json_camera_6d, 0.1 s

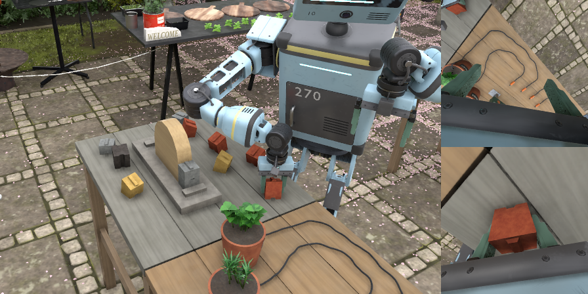R 176 142 1453, -4 83 55, -100 0 -6, 55. L 397 -30 1078, -4 84 55, 89 27 -35, 110. Base. Camera 1771, 3 -84 -55
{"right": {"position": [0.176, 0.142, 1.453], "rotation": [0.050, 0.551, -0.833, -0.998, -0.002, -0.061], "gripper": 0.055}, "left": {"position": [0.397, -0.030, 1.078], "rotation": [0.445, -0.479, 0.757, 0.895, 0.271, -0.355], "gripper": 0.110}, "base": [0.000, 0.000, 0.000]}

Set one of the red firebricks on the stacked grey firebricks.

{"right": {"position": [0.167, 0.131, 1.446], "rotation": [0.049, 0.550, -0.834, -0.998, -0.003, -0.061], "gripper": 0.045}, "left": {"position": [0.397, -0.030, 1.078], "rotation": [0.445, -0.478, 0.757, 0.895, 0.272, -0.355], "gripper": 0.110}, "base": [0.000, 0.000, 0.000]}
